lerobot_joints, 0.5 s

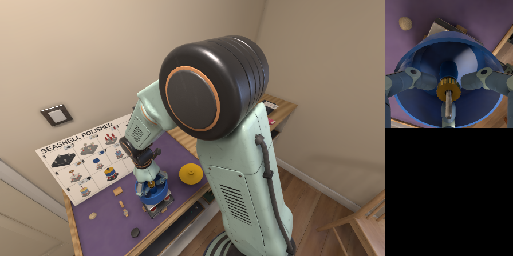R joints -12 14 122 -2 39 -166, 382 80 1002, -1 0 -100, -100 2 1, 34, tips 0 -25 132, 22 12 132, -22 12 132. Torso joints 308. Base. Camera 34 154 1571, 58 -50 -64, -65 -76 0
{"j1.pos": -11.6, "j2.pos": 13.7, "j3.pos": 121.9, "j4.pos": -1.6, "j5.pos": 39.5, "j6.pos": -166.2, "grip.pos": 24, "thumb_x.pos": 0.0, "thumb_y.pos": -25.2, "thumb_z.pos": 132.0, "index_x.pos": 21.9, "index_y.pos": 12.2, "index_z.pos": 132.3, "middle_x.pos": -21.8, "middle_y.pos": 12.1, "middle_z.pos": 132.1, "t1.pos": 307.6, "forward.pos": 0.0, "left.pos": 0.0, "turn_left.pos": 0.0}

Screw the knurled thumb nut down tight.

{"j1.pos": -11.6, "j2.pos": 13.7, "j3.pos": 121.9, "j4.pos": -1.4, "j5.pos": 39.4, "j6.pos": -157.6, "grip.pos": 17, "thumb_x.pos": 0.0, "thumb_y.pos": -22.7, "thumb_z.pos": 132.2, "index_x.pos": 16.5, "index_y.pos": 9.5, "index_z.pos": 132.3, "middle_x.pos": -16.6, "middle_y.pos": 9.5, "middle_z.pos": 132.1, "t1.pos": 307.6, "forward.pos": 0.0, "left.pos": -0.1, "turn_left.pos": 0.0}
